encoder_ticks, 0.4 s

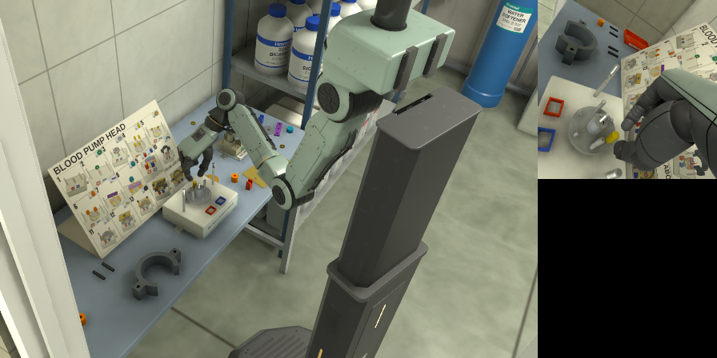R joints 6 11 101 42 -107 -76, 515 91 124, 0 4 -100, 8 100 4, 7, tips 18 38 148, 21 75 150, 8 54 77, -14 50 71. Torso joints 784. Base. Camera -484 803 1257, 51 -53 -68, -65 -75 10
2111,2174,3195,2523,826,1180,7,18,38,148,21,75,150,8,54,77,-14,50,71,784,0,0,2048

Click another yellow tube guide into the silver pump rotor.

2187,2205,3204,2511,846,1266,9,19,36,148,21,76,150,8,53,88,-14,49,79,784,0,0,2048
